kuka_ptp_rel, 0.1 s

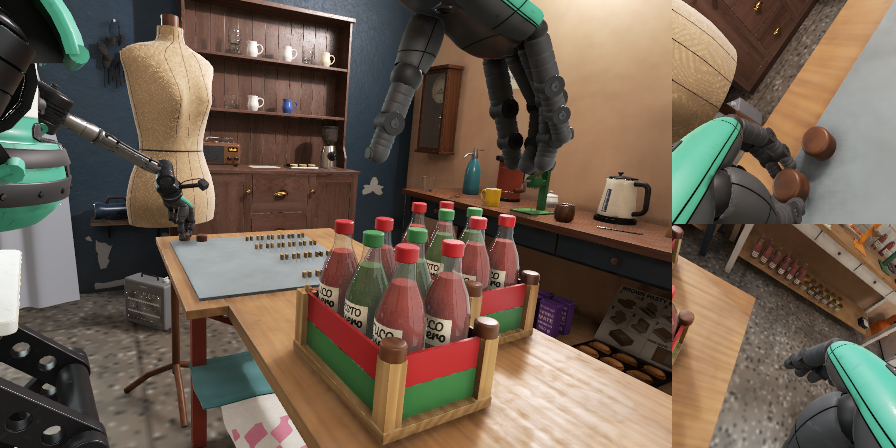R joints 68 118 -39 130 -87 73 -138, 355 -423 359, -1 1 -100, 94 -35 -1, 96, tips 15 -12 123, 21 106 124, 4 106 125, -13 107 122, -28 104 102. L joints 93 79 -119 68 63 -38 67, 464 680 34, 0 0 -100, -58 -82 0, 25, tips 16 -29 123, 23 -69 125, 6 -69 125, -10 -40 59, -21 -40 54. Torso joints 263. Base. Camera 93 -646 368, 57 80 -21, 82 -57 6

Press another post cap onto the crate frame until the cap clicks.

R: PTP_REL {A1 -0.05, A2 -0.06, A3 0.03, A4 -0.03, A5 -0.04, A6 0.02, A7 0.02}
L: PTP_REL {A1 1.56, A2 2.02, A3 1.24, A4 4.11, A5 -1.89, A6 -2.72, A7 -0.01}
L: GRIP(9.9)
L: SET_thumb({thumb_x 0.0, thumb_y 1.1, thumb_z 0.0})
L: SET_index({index_x -0.1, index_y -1.2, index_z 0.0})
